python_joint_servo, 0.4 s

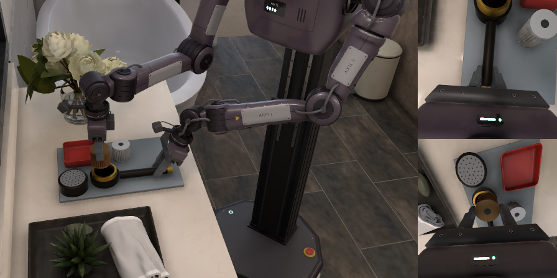R joints 16 5 8 82 21 -98 20, 519 -333 120, 0 0 -100, -76 -65 0, 54. L joints 24 -6 -74 62 -7 -49 42, 409 -215 27, 37 -35 -86, -68 -73 0, 24. Torso joints 898. Base. Camera 1317 484 1057, -68 -39 -62, -54 84 6
right.servo_j([0.273, 0.087, 0.137, 1.423, 0.360, -1.710, 0.354])
right.gripper.move(0.054)
left.servo_j([0.424, -0.106, -1.287, 1.086, -0.128, -0.850, 0.725])
left.gripper.move(0.024)
torso.move(0.898)
base.move(0.000, 0.000, 0.000)

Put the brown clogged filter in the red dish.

right.servo_j([0.308, 0.164, 0.293, 1.336, 0.511, -1.700, 0.522])
right.gripper.move(0.050)
left.servo_j([0.424, -0.117, -1.285, 1.058, -0.128, -0.841, 0.727])
left.gripper.move(0.013)
